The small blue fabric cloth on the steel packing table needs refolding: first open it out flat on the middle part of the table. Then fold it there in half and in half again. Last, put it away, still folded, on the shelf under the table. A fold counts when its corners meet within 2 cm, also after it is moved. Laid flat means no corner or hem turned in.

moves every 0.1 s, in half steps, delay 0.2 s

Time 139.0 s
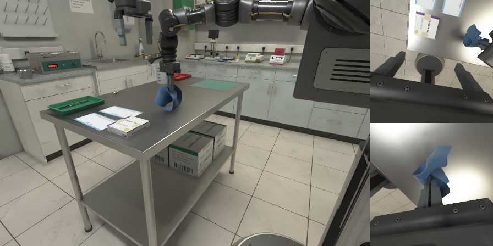C524 R483559477502600497439504579003e542475469 L460507425500600500554500584110e493435370

hold
hold
hold
hold
hold
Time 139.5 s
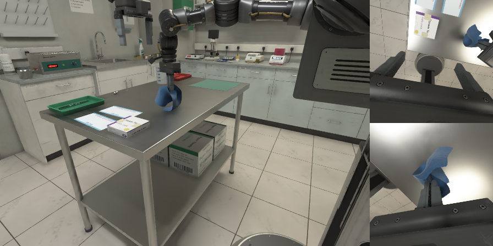C524 R483559477502600497439504579003e542475469 L460507425500600500554500584110e493435370

hold
R524454506e530450542
R548408513e558402569
R567378519e575380576
R576384515500498500500e577388559
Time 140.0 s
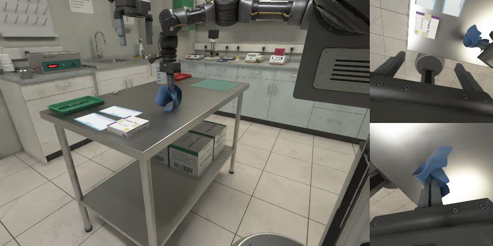C524 R484557477503600497439504579003e543473471 L460507425500600500554500584110e493435370

R586410518500486500500e586406559
R599440523500472500500e596426567
R617472528500458500500e608450578
R629494530500450500500e612470578
R636504532499444502500e617482574
